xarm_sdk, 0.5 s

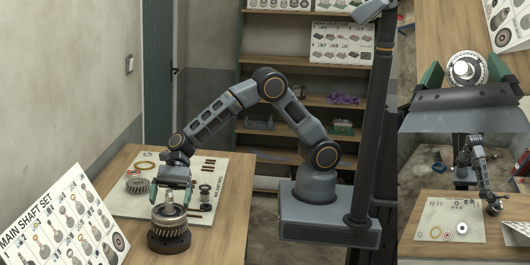R 516 320 145, 4 79 -62, 100 -5 0, 92. Base. Camera 269 1510 793, 13 -93 -34, -99 -15 2
arm.set_servo_cartesian([516.3, 320.0, 144.5, 179.9, -51.8, 87.2])
arm.set_gripper_position(828)
base.move(0.0, 0.0, 0.0)

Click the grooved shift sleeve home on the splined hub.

arm.set_servo_cartesian([516.4, 320.4, 129.2, 180.0, -51.9, 87.2])
base.move(0.1, 0.0, 0.0)
